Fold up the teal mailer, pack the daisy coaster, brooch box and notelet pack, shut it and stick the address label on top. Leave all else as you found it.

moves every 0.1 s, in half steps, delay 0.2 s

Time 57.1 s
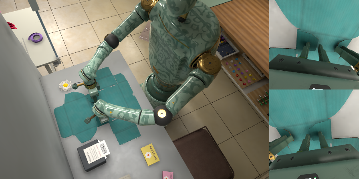C561 R464774379510597478459524588030e486731458 L474774357489597521459476588030e549705331

R501512502 L499510498
R501480502 L499482498
R503440507 L505448496
R526410526500500500500 L527414502498500501500
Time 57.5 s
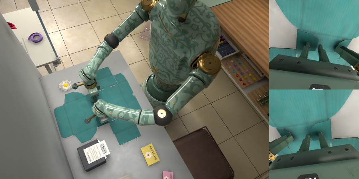C561 R464773380510597478459524588030e485731458 L474773356490597521459476588030e549704330

R556410549503500501500 L556408510495500498500e534436456
R581446569505500502500 L587442519490500496500
R596488585508500503500 L611482529486500493500
R591520599509500501500 L621514538486500491500
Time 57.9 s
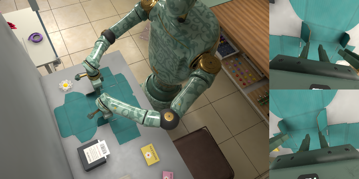C561 R474756389508597479459522588030e480728467 L485756358491598517459481589030e557693321

R577534612509500501500e501522594 L616530544486500491500
R563542615509500501500e512524596 L605542547487500490500
R552544610509498501500e518520594 L593546545488500492500
R543538593509498501500e520514583 L578544540489500494500
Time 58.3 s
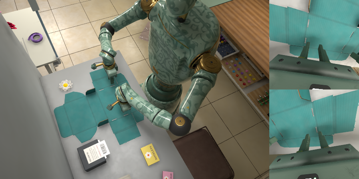C561 R491763411506599484459517589030e480733488 L509762367496600506458493590030e564691316

R533530573e519510564 L560534532491500495500
R519516542504500500500e510504537 L533520519
hold
R501500502 L502500499
